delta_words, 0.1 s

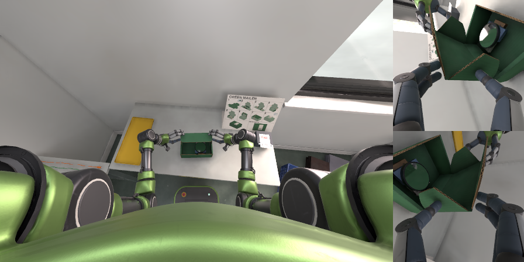R 108 805 382, -85 37 37, -34 -93 15, 64, tips 0 -41 146, 12 40 147, -12 40 147. L -109 805 382, 85 37 38, -34 93 -16, 64, tips 0 41 145, 12 -40 147, -12 -40 147. Base. Head 0 62. Camera 1007, 0 88 47, 100 0 0

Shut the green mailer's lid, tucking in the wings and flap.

R left 1 down 19 near 26 tipaway 12 cw 1t500499500i500500500m500500500 L right 2 down 19 near 27 tipaway 12 open 1t500500500i500499500m500500500 B500500500
